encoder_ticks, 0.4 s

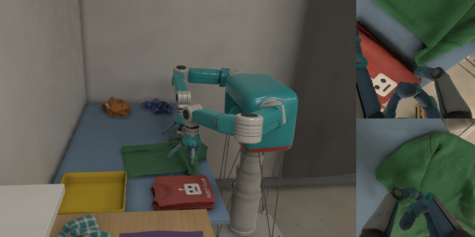R joints 91 35 -81 108 89 -81 2, 387 -50 59, 0 1 -100, 2 100 1, 0, tips 0 -1 119, -17 0 79, 0 8 122, -98 0 106. L joints 85 74 -78 122 -84 81 -25, 395 268 100, -1 0 -100, -1 -100 0, 28, tips 0 6 120, 99 0 106, 0 -35 123, 17 0 79. Torso joints 354. Base. Camera 635 1449 786, -14 -91 -38, -99 13 4
3078,2442,1125,3272,3063,1130,2070,0,0,-1,119,-17,0,79,0,8,122,-98,0,106,3011,2889,1164,3438,1089,2974,1762,28,0,6,120,99,0,106,0,-35,123,17,0,79,354,0,0,2048

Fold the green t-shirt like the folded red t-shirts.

3102,2433,1134,3199,3044,1121,2016,0,0,2,117,-17,0,80,0,2,120,-98,0,106,3018,2819,1166,3316,1055,2977,1715,28,0,6,120,98,0,106,0,-35,123,17,0,80,354,0,0,2048
